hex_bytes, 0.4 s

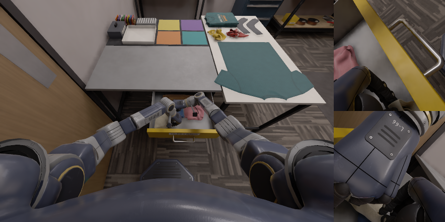R 35 750 418, -35 94 0, -94 -35 1, 0, tips 16 41 124, 24 51 126, 5 40 121, -10 43 56, -22 41 51. L 34 755 322, -35 94 0, -94 -35 0, 0, tips 14 -35 124, 21 -50 125, 7 -50 125, -10 -43 55, -22 -42 51. Base. Head 0 60. Camera 1431, 0 87 50, 100 0 0

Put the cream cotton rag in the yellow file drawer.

7F86F885B7DD803800FFF8008008008008008008008008008008008008008008007FC6F58737E0811805FFF800800800800800800800800800800800800800800800800800800800800
